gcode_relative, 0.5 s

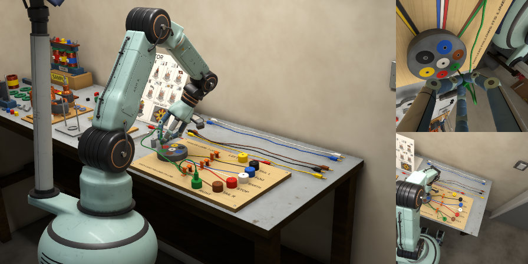R 323 88 84, -49 38 -78, -71 34 61, 5, tips 0 -7 145, 12 5 146, -10 5 147. Base. Camera -943 -977 782, 75 54 -38, 57 -82 -5

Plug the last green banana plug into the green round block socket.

G91 G1 X1.6 Y-0.1 Z-5.2 A-0.5 B-0.8 C0.0 S0.0
